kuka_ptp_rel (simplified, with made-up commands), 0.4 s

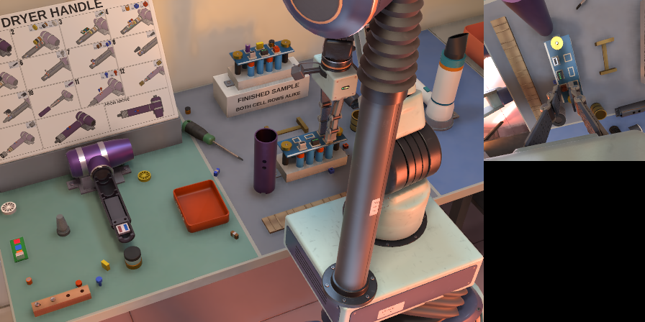R joints -7 24 -23 130 20 30 -122, 385 -87 109, 1 1 -100, 100 -1 1, 19. Torso joints 345. Base. Camera -633 562 1125, 67 -29 -68, -39 -92 0

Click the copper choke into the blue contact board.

PTP_REL {A1 -6.57, A2 4.20, A3 -1.44, A4 -9.93, A5 4.69, A6 7.08, A7 13.37}
SET_torso({t1 1.2})
